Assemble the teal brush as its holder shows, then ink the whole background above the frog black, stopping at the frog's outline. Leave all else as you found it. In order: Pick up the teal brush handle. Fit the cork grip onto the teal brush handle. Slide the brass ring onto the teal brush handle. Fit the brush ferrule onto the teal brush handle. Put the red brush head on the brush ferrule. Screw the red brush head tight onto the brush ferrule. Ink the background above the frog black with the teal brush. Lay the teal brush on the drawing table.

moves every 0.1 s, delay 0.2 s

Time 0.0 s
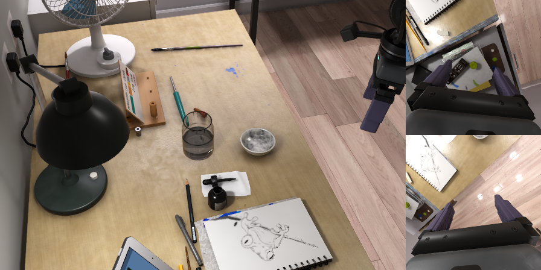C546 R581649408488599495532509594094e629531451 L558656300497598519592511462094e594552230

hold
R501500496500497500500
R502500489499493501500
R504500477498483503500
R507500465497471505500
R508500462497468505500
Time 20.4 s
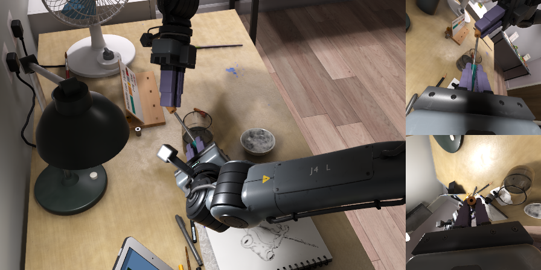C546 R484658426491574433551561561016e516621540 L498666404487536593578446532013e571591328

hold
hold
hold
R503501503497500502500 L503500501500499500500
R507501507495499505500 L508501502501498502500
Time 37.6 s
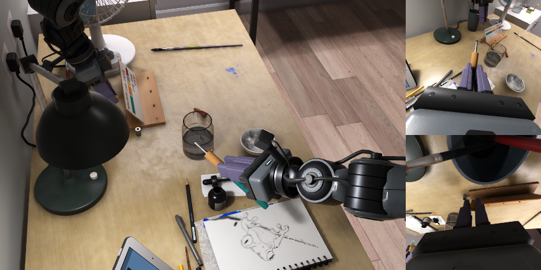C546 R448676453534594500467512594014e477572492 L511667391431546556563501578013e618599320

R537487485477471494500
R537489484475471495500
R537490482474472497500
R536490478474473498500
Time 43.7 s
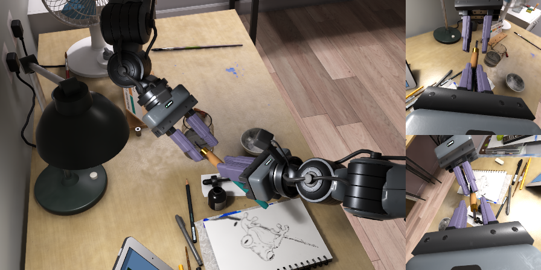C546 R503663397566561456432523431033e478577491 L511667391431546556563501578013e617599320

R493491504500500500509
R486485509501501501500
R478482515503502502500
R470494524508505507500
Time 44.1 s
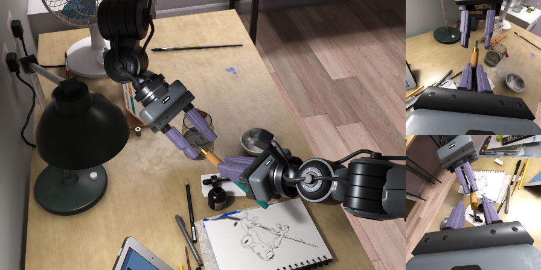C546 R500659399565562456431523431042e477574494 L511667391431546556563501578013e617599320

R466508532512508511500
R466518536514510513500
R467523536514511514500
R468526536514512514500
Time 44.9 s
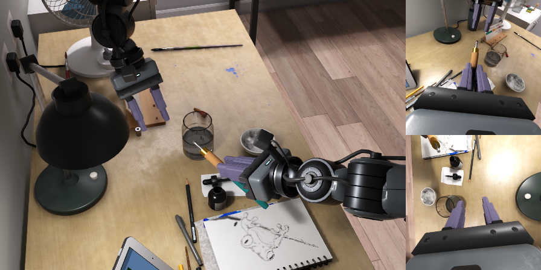C546 R474671426528591468409514461042e475565506 L511667391431546556563501578013e617599320

R478529528508510512500
R486526520505506508500
R494521511
R498513505
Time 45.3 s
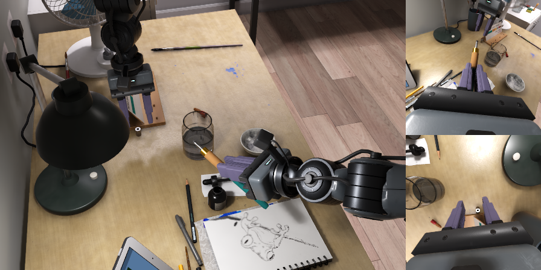C546 R463684439506598479402501478042e476568510 L511667391431546556563501578013e617599320

R499506502
hold
hold
hold
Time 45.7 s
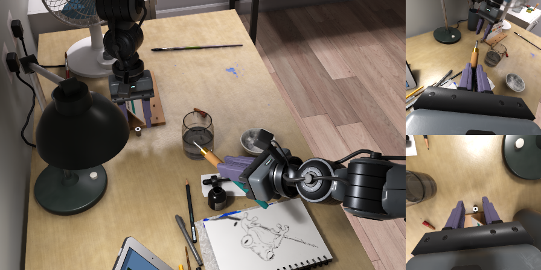C546 R462689441504598480402500478042e476571510 L511667391431546556563501578013e617599320

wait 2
R500504501500501500485
R500508502
R500512503
R499514503
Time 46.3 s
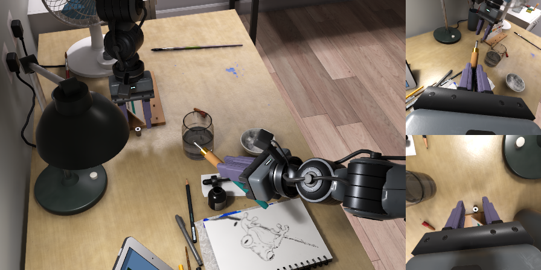C546 R462690442504598480402500479042e476573510 L511667391431546556563501578013e617599320

R499515504
R499514505
R500514505
R499512504
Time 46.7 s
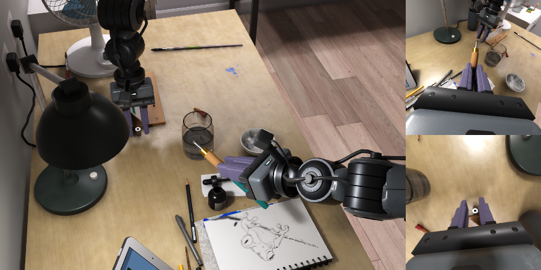C546 R462697444504598480402500479027e477576509 L511667391431546556563501578013e617599320

R499508503
R499504502
hold
hold
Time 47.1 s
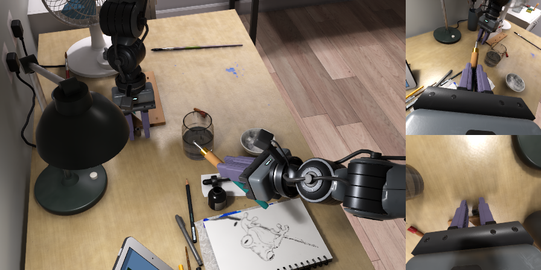C546 R461700445504598480402500479027e478579508 L511667391431546556563501578013e617599320

R500500499500500500473
hold
hold
hold
hold
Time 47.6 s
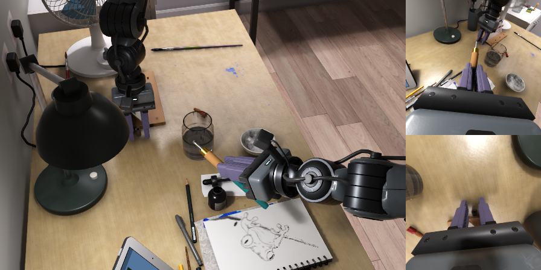C546 R461701445504598480402500479027e478579508 L511667391431546556563501578013e617599320

hold
hold
hold
hold
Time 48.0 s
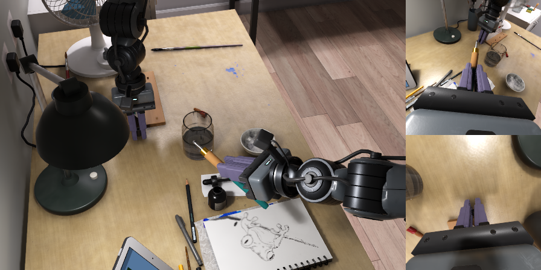C546 R461701445504598480402500479011e478579508 L511667391431546556563501578013e617599320

hold
R500494499
R501486496500501499500
R503476491499507496500
R508469486497514491500
R511469482495525484500
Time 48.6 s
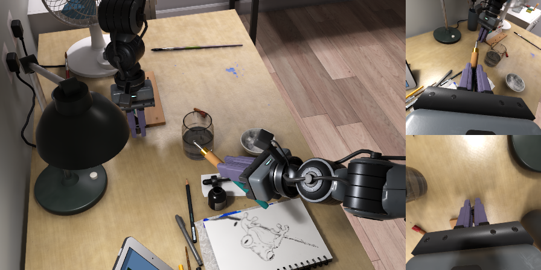C546 R462696443505598479402501481011e477577509 L511667391431546556563501578013e617599320

R513474480495533478500e502501513
R516476478496536474500e502506509
R516476477498536472500
R516477477500535471500
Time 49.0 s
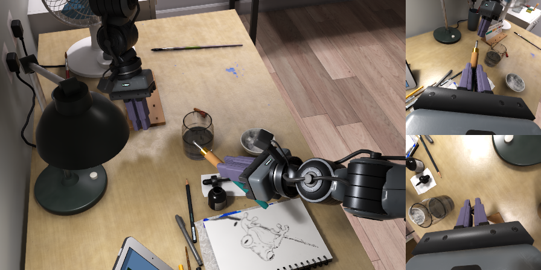C546 R468682434522591466409532527011e477576515 L511667391431546556563501578013e617599320

R516478477501533469500
R516478477503532468500
R517478477505530467500
R518478476507528465500
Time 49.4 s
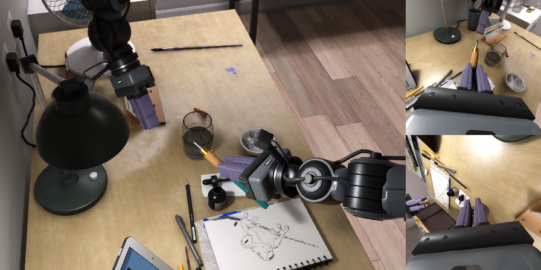C546 R475672424540578451456563564011e479582517 L511667391431546556563501578013e617599320

R518480476509526464500
R519482475510523464500
R521486475510520466500
R521495479507513477500
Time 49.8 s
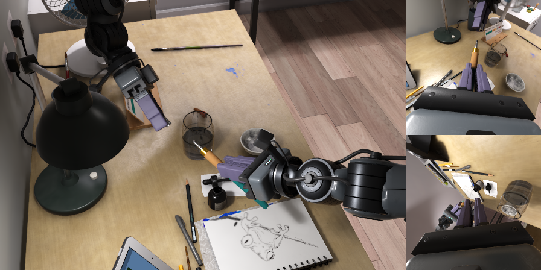C546 R483663413555558441520560578011e482590513 L511667391431546556563501578013e617599320

R518502484503506489500
R511504491
R505503496
hold
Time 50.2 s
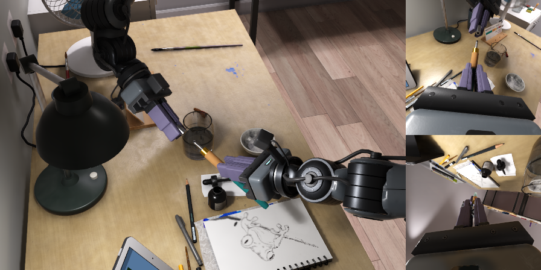C546 R490663406560549437542548577011e484596510 L511667391431546556563501578013e617599320

hold
R500500500
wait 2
R503504498
R506508496501500500500
R507506495
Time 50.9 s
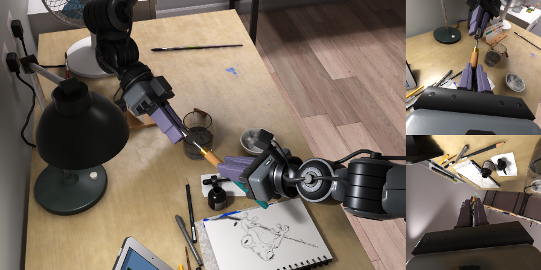C546 R490663405560549437542548577011e484596510 L511667391431546556563501578013e617599320

R505501496
R503498497
R503497497500500501500
R503496497502499503500
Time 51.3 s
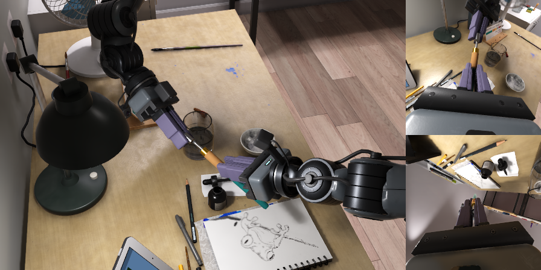C546 R493664403560550437542547577011e485598509 L511667391431546556563501578013e617599320

R503497498505499506500
R502498498508499510500
R501499499510499511500 L500500500
R501499499507499507500
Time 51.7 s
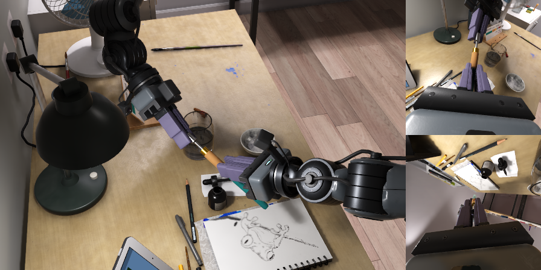C546 R494663402555560442537545581011e484595508 L511667391431546556563501578013e618599320

R502501498502500502500
R503503498496501496500
R503504498492501492500
R502504499491501490500
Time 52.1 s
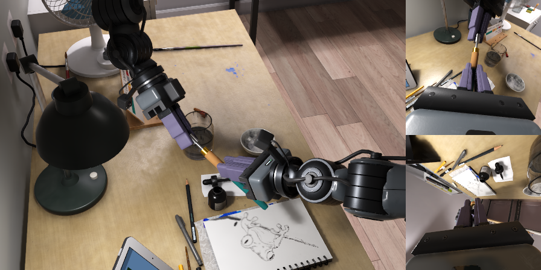C546 R495663402552566445534543584011e483593507 L511667391431546556563501578013e618599320

R502503499492501490500
R501502499495501494500
hold
hold
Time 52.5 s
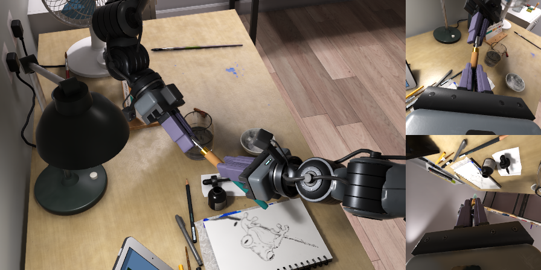C546 R496665401560550437542548577011e486599508 L511667391431547556563501577013e617599320

R501501499
R503502498
R505503496
R505503495
R505502496
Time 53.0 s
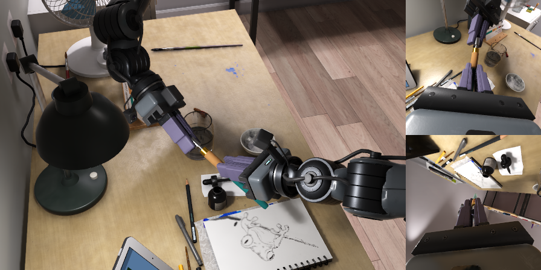C546 R497665401559550437542548577011e486600508 L511667391431546556563501578013e617599320

R504501497
hold
hold
hold
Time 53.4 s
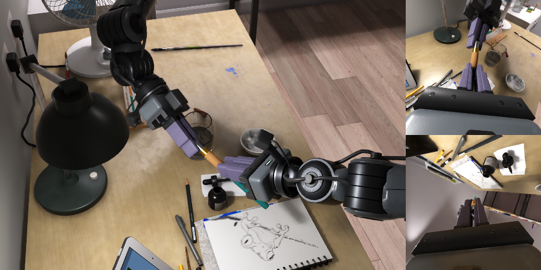C546 R498666399559550437542548577011e486600507 L511667391431546556563501578013e618599320

R501500499500500500522
hold
hold
hold
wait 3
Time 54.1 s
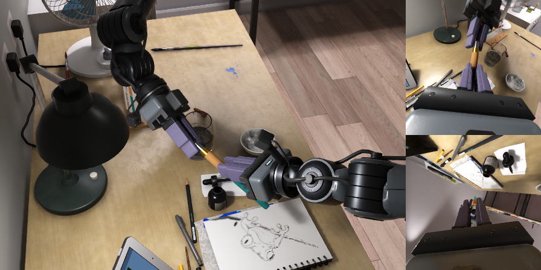C546 R499666399559550437542548577031e487600507 L511667391431546556563501578013e617599320

hold
R498498503
R496495506
R491488512
R485480520e492484518
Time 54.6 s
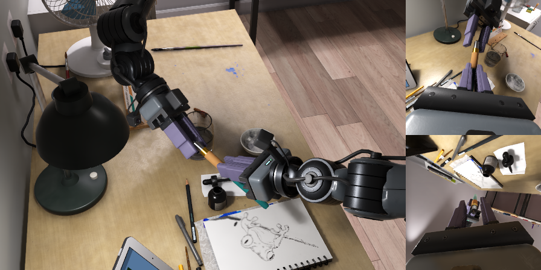C546 R498665400559550437542548577033e486600508 L511667391431546556563501578013e617599320

R481476530502500500509
R481477538506501500500
R487486544510503500500
R495500549514505501500
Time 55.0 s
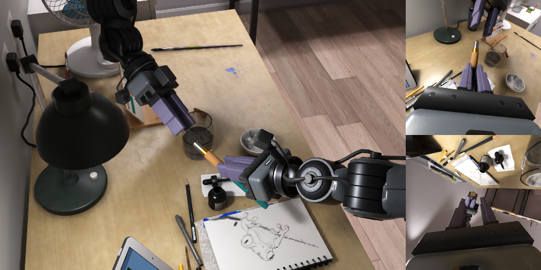C546 R491656412559553438543544579033e483592519 L511667391431546556563501578013e617599320

R503512551517506502500
R507520550517507502500
R510524548517507502500
R512526548517508503500
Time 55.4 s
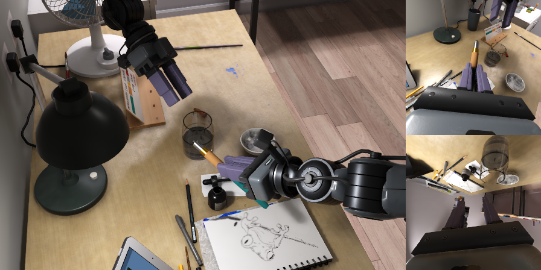C546 R491660434552567447550527583042e486587535 L511667391431546556563501578013e617599320

R511526547516508504500
R512527547516508504500
R511529543515509504500
R511532538513509504500
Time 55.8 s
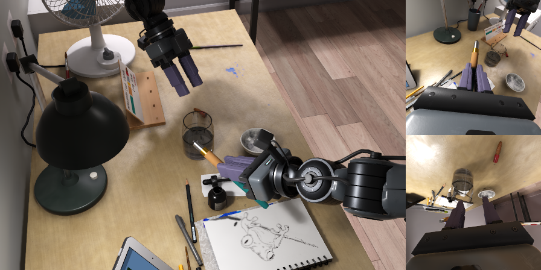C546 R495670453543580459558511581042e490586544 L511667391431546556563501578013e617599320

R510531527510506503500
R507527511505503501500
R503520500
R502511498
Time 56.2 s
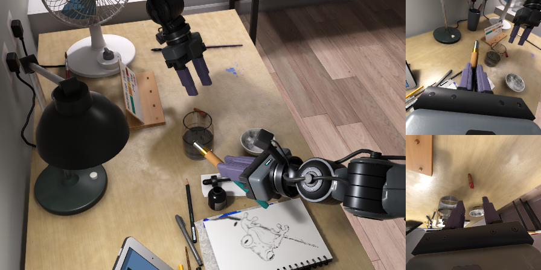C546 R500684467535588469566500575042e495588551 L511667391431546556563501578013e617599320

R501504499
hold
hold
hold
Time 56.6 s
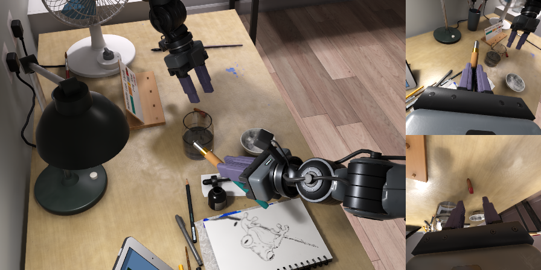C546 R501687466535588469566500575042e495590550 L511667391431546556563501578013e617599320

hold
hold
R500506498500500501484e497500495
R500513496
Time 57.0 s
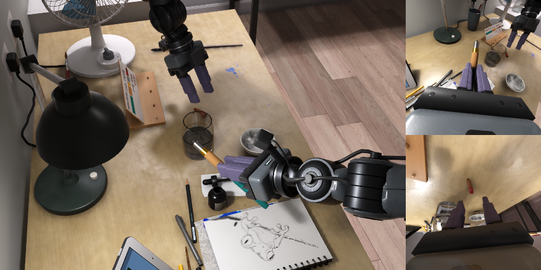C546 R501687466535588469566500575042e495590550 L511667391431546556563501578013e617599320

R501518495500499500500
R503520496
R503519496
R503517497
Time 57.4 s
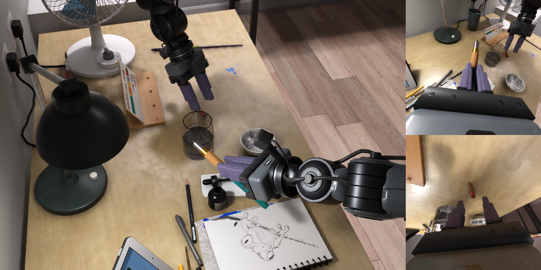C546 R501694465535588469566500575032e494593546 L511667391431546556563501578013e617599320

R501511498
R500504499
R500501500
R500500501500500500474
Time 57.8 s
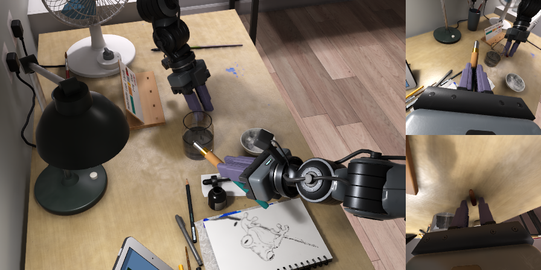C546 R502699463535588469566500575026e495596544 L511667391431546556563501578013e617599320

hold
R500500500
hold
hold
hold
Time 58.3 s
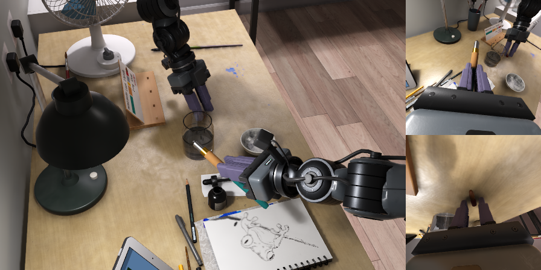C546 R502700464535588469566500576024e495596544 L511667391431546556563501578013e617599320

hold
hold
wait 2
R499493501
R498485502
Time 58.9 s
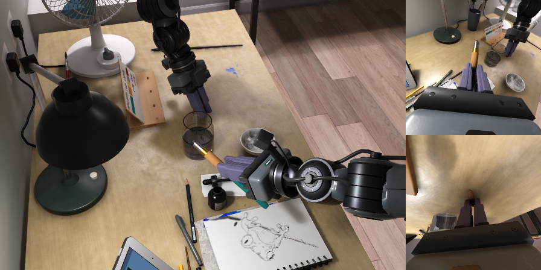C546 R502700464535588469566500575010e495596544 L511667391431546556563501578013e617599320

R496472504
R494461502498499501500
R490455491490497508500
R488454477481495515500
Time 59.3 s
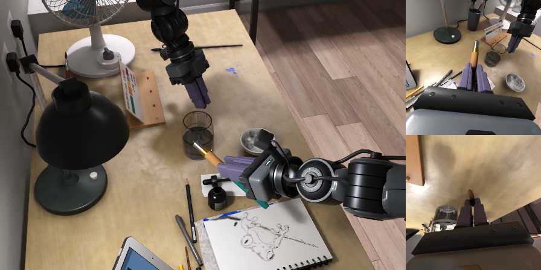C546 R500688465534588468565502576010e495590549 L511667391431546556563501578013e617598320

R487461462476494520500
R486469451474494524500
R486476445474495528500
R486479444475496530500e504514497
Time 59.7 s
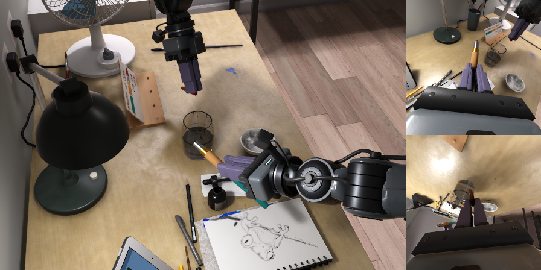C546 R495671450513581443552544574010e499585557 L511667391431546556563501578013e617599320

R487481443477497532500
R488482443479499533500
R493485444481501532500
R498489449484502530500
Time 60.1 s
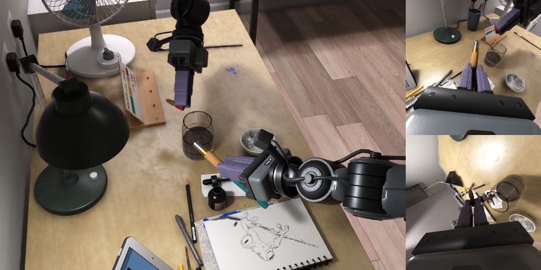C546 R489663428488560421522579557010e500591555 L511667391431546556563501578013e617599320

R507497462490503520500
R514504477496502509500
R512506489
R506503495
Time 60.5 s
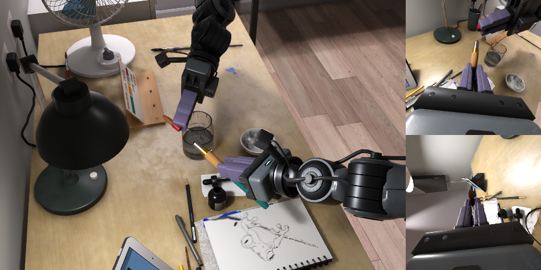C546 R490659409468536412493591540010e503608543 L511667391431546556563501578013e617599320

R502502498500500500500
hold
hold
hold
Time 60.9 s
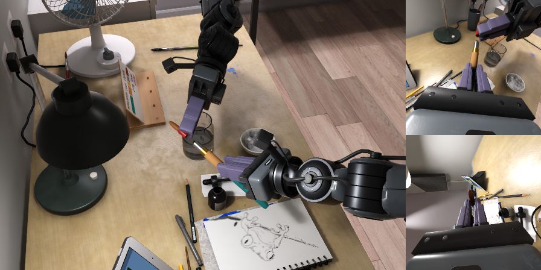C546 R492660407468535412491591540010e504612540 L511667391431546556563501578013e617599320

hold
R504504498
R507508495
R507506495
R505500496
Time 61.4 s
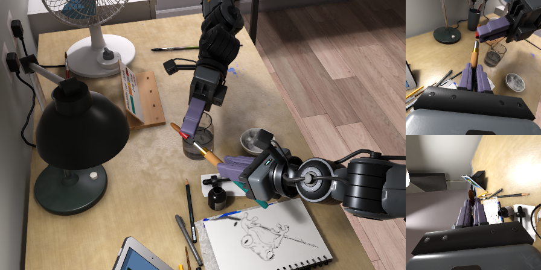C546 R493662406468535412491591540010e505612539 L511667391431546556563501578013e617599320

R503498497
R503497497
R503497497
R503497497501500500500
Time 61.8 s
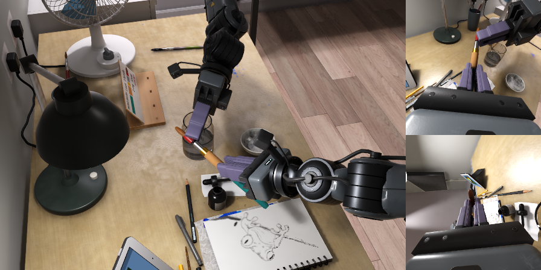C546 R496662404468535412491591540010e506614537 L511667391431546556563501578013e617599320

R503500497503501498500
R502502498505503495500
R502502498509504492500e492496493
R502502499512505490500
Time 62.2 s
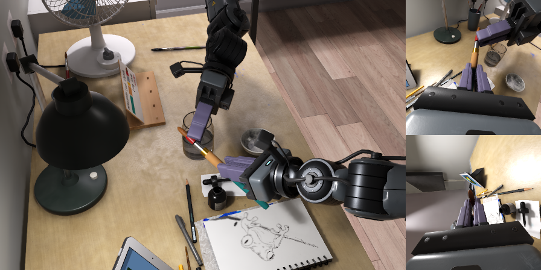C546 R496662403467540415495590544010e505615536 L511667391431546556563501578013e618598320

R502501499513505489500
R502501499514506489500
R502501498514506489500
R501501499513505489500
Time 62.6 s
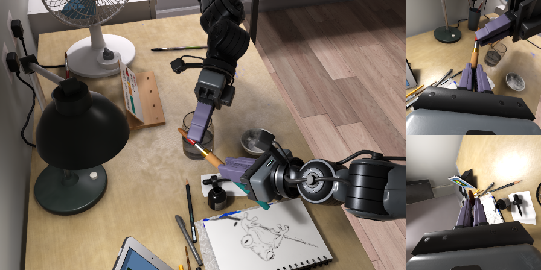C546 R497662403468560427513579560010e501612531 L511667391431547555563501578013e618598320

R500500501510504491500
R498499502507503494500
R497499503
R497499503
